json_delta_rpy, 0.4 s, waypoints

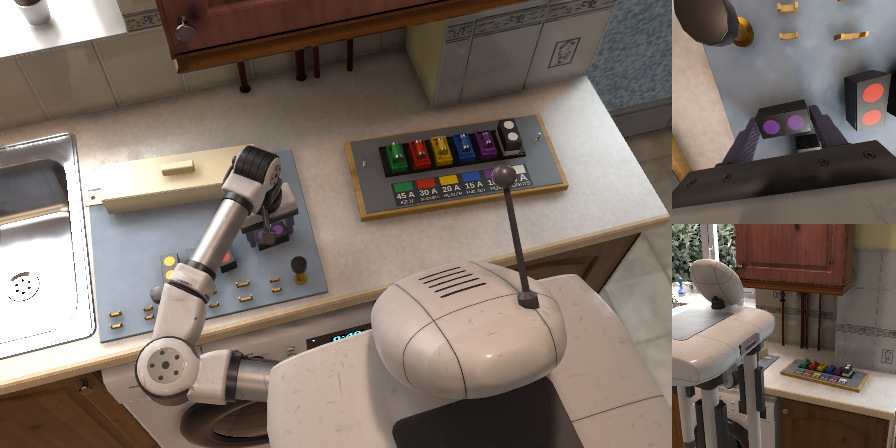R 655 123 32, 1 -1 -100, -9 100 -1, 66. Base. Camera -58 200 1252, 49 -14 -86, -30 -95 -1

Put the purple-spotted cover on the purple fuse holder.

{"arm": {"position": {"x": 0.0, "y": 0.0, "z": 9.0}, "grip": 0.51}, "base": {"forward": 0.1, "left": 0.0, "turn_left": 0.0}}
